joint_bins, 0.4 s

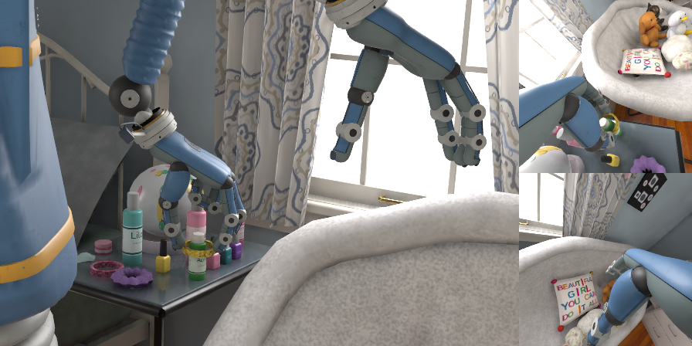R joints 119 -2 50 99 72 53 -70, 667 94 353, 0 0 -100, 100 0 0, 154, tips 26 -17 196, 37 167 199, 7 168 200, -22 168 194. L joints 106 30 -21 117 -41 55 -2, 444 531 84, 0 4 -100, -99 13 1, 53, tips 27 -34 198, 42 -113 200, 11 -114 200, -19 -69 90. Torso joints 340. Camera 156 -1087 585, 24 95 -22, 97 -23 5

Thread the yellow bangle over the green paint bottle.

128 128 128 128 128 128 128 255 128 128 128 128 128 128 128 128 128 128 128 128 108 123 139 119 148 137 115 65 128 129 128 128 128 128 128 128 128 128 128 128 128
